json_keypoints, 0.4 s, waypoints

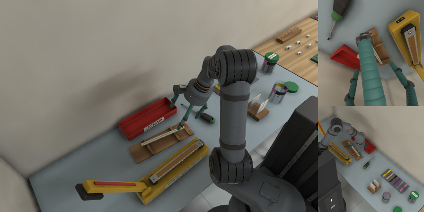R 3 -477 106, 28 -20 -94, -5 97 -22, 128. Base. Camera 452 -4 924, -38 -54 -75, -80 60 -4
{"arm": {"points": [-30.8, -453.5, 218.7, 6.3, -549.1, 122.0, -0.9, -404.8, 89.9]}, "base": [0.0, 0.0, 0.000]}

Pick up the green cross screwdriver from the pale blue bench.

{"arm": {"points": [-106.3, -403.4, 214.9, -138.5, -489.0, 107.6, -20.4, -399.9, 103.2]}, "base": [-0.1, 0.0, 0.000]}
